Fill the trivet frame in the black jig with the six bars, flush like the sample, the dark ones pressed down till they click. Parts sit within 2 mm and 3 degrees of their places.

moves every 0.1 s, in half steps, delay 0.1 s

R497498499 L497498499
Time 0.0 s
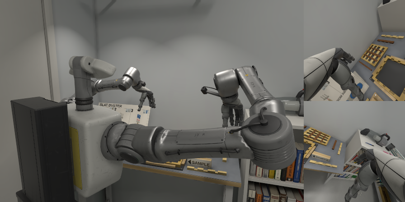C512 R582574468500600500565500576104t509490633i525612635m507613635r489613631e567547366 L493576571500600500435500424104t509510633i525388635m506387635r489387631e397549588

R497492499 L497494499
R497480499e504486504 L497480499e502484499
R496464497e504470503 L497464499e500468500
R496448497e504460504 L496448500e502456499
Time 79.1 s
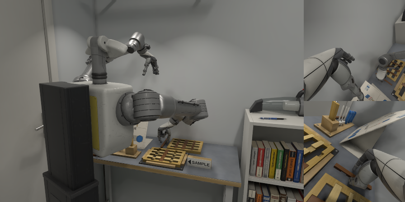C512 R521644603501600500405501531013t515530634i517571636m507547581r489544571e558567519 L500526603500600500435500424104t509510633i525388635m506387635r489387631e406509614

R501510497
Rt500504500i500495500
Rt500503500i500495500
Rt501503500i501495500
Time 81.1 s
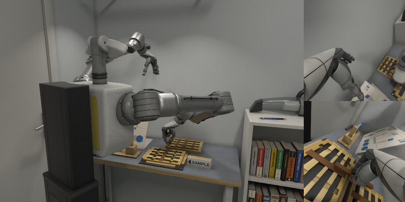C512 R527633573501600501405501531001t516537634i517561635m507548570r489545561e580553493 L500526603500600500435500424104t509510633i525388635m506387635r489387631e406509614

R520508380496502502500t502518494
R519514392t502518494
R513526424t502518494
R508530458t502518494
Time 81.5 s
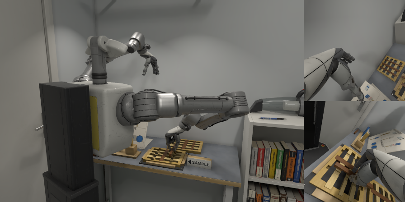C512 R531635547501600501405501532002t516537634i517561635m507549568r489546560e588550473 L500526603500600500435500424104t509510633i525388635m506387635r489387631e406509614

R501522484t502518494
R499508494t502518494
Rt502518494
Rt502518494
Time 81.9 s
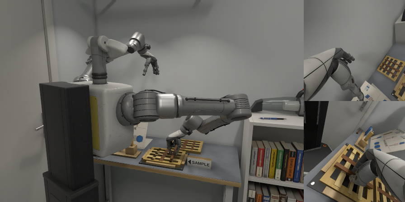C512 R532639543500600500405500532002t516537634i517561635m507549568r489546560e589552469 L500526603500600500435500424104t509510633i525388635m506387635r489387631e406510614

Rt502518494
Rt502518494
Rt502518494
Rt502518494
Rt502518494
Rt502518494
Rt502518494
R497498499t502518494
Rt502518494
Rt502518494
Rt502518494
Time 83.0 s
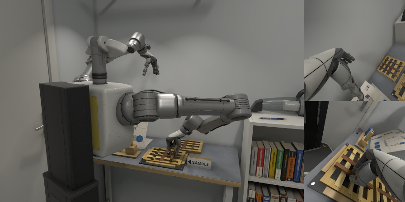C512 R531639543500600500405501532002t516537634i517561635m507549568r489546560e589552469 L500526603500600500435500424104t509510633i525388635m506387635r489387631e406509614

Rt502518494i503483494
R498498501500502500500t502518494
R495498503496504502500t502518494
R495498503496506500500t502518494
Rt502517494i503482493
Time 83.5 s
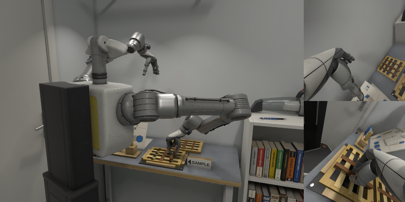C512 R531639544500600499406500533001t516538634i517561636m507549568r489546560e589552470 L500526603500600500435500424104t509510633i525388635m506387635r489387631e406509614

R497500499t502517494
R499504498t502517494
R499508498t502517494
R499508498t502517494
